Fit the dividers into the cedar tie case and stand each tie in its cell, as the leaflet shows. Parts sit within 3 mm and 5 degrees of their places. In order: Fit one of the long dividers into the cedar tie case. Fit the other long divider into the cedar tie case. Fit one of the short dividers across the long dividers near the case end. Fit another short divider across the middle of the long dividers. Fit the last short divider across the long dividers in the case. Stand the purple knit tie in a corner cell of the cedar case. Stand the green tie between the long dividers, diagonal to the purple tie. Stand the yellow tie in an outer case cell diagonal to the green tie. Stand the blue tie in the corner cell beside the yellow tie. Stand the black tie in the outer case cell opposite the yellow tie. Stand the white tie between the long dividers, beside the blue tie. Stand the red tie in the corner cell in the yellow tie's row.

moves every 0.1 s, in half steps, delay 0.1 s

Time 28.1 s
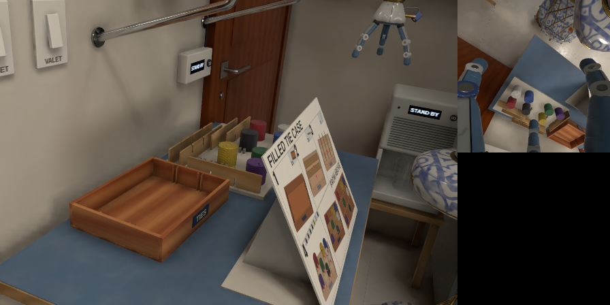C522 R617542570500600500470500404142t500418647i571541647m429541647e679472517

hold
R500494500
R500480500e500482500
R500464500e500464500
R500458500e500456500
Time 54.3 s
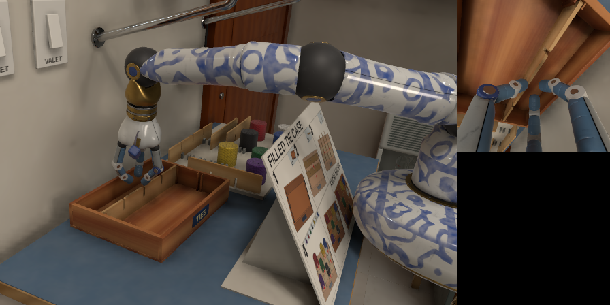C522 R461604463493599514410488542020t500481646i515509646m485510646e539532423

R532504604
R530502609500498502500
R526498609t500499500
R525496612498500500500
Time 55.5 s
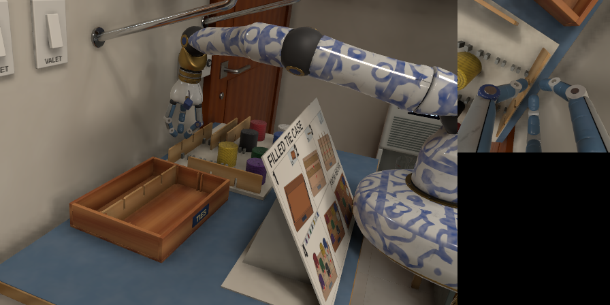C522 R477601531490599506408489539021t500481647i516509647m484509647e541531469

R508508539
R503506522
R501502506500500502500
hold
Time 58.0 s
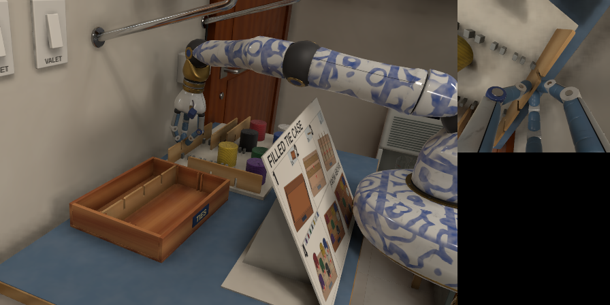C522 R479610538490599506408488538007t500487648i510506647m492506648e544539480

Rt500508497i492495495m508494495
Rt500521489i478487482m523486481
Rt500531479i467481466m534480465
Rt500533476i465479462m536478460
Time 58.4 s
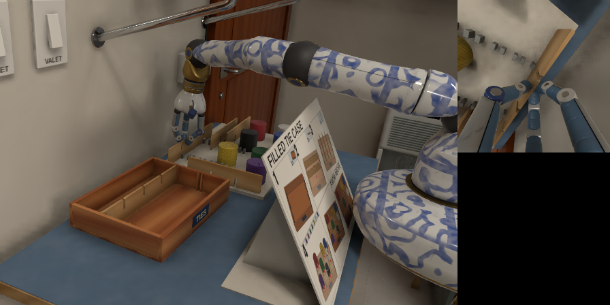C522 R479610538490599506408488538002t500488647i506504647m495504647e544539480

hold
Ri466480464m535479462
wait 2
R500476500e499494490
R500454500502500502500e496476484
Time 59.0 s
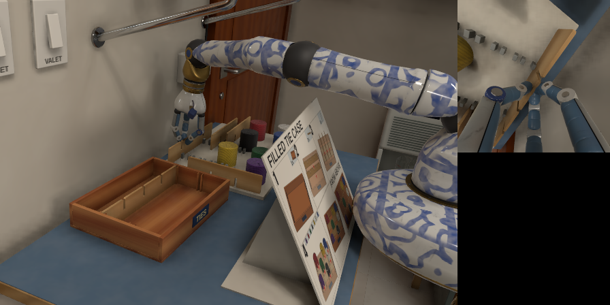C522 R479610538490599506408489538000t500489646i505504646m496504646e544539480

R500446500504500501500e498466484
R498446498504500501500e498470486
R495454495505504503500
R488466486505510505500
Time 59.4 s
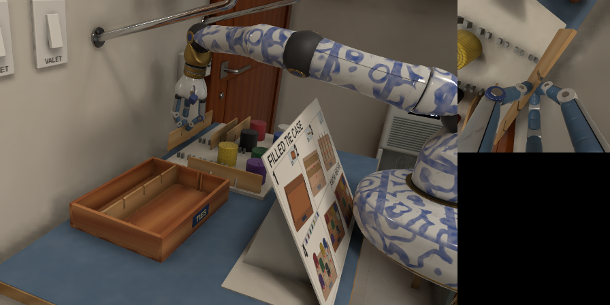C522 R478599538488599508408486538000t500489646i505504645m496504646e543533476

R477484465509520509500
R469500444512526512500
R472504419513522516500
R482504406513516516500
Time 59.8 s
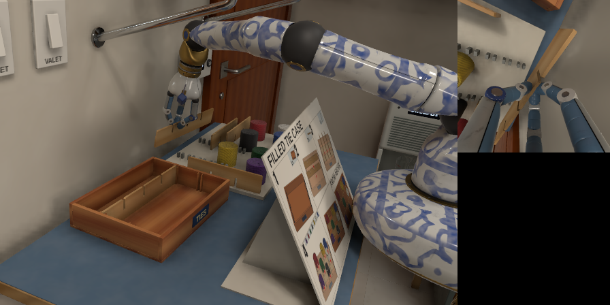C522 R473596529482597517417476550000t500489646i505504645m496504646e540527463

R495502396508506515500e503466370
R502500393506498513500
R506500392505494507500
R508500392502492502500
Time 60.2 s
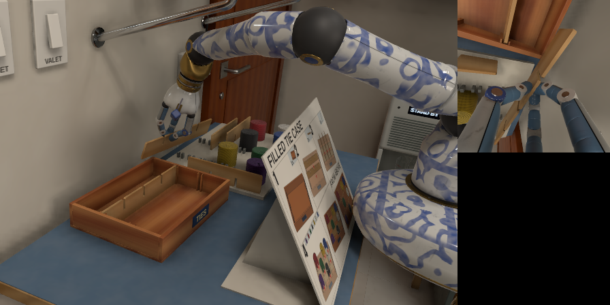C522 R471596504470593523422462550000t500489646i505504645m496504646e542517431

R506500392502490498500
R506498392501488494500e527488425
R507496396499488490500e525496434
R506496394496488486500e524498444
